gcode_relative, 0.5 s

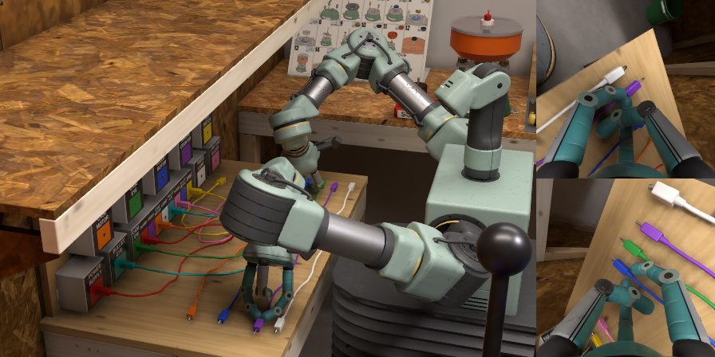R 427 -281 19, 1 -59 -81, -1 81 -59, 26, tips 0 28 102, 16 9 147, -16 9 146. L 357 271 16, -4 58 -81, -5 81 58, 13, tips 0 -28 100, 7 -3 143, -7 -3 143. Base. Camera -33 1433 846, 28 -86 -42, -95 -30 -1

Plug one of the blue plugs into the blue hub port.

T1 G91 G1 X0.1 Y-0.1 Z-0.1 A0.0 B0.0 C0.0 S0.0
T1 M100 (index) -11.8 -9.1 -5.8
T1 M100 (middle) 9.9 -9.4 -5.0
T2 G91 G1 X0.1 Y0.0 Z-0.1 A0.0 B0.0 C0.0 S0.0
